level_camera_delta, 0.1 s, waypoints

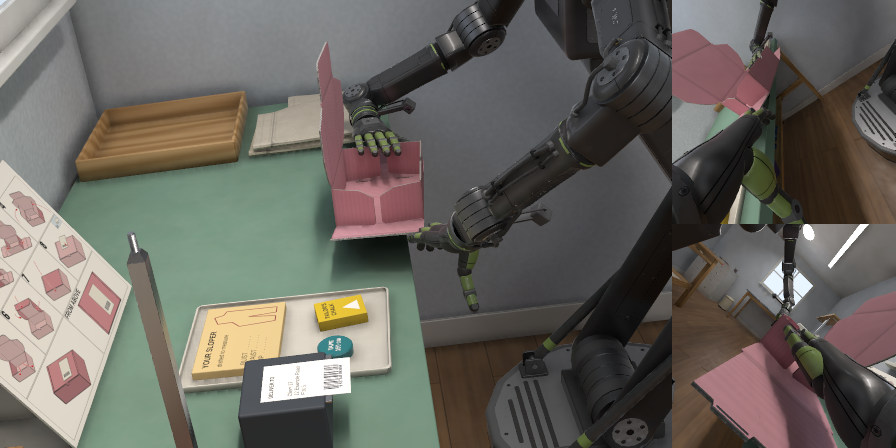R -10 826 1794, 3 78 -62, 17 -62 -77, 28, tips 56 104 74, 27 140 99, 4 153 102, -18 145 98, -40 122 86. L 77 815 1341, -16 98 10, 24 14 -96, 96, tips 15 36 106, 22 -130 107, 4 -130 108, -12 -131 105, -31 -125 84. Base. Camera 1598, -6 46 89, 99 14 0

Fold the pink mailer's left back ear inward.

R503511499504500497501i501499502m500500500r500501500l501493507 L467457523497507504500t500500501i500501501m500500500r500500500l500500500 B499500500
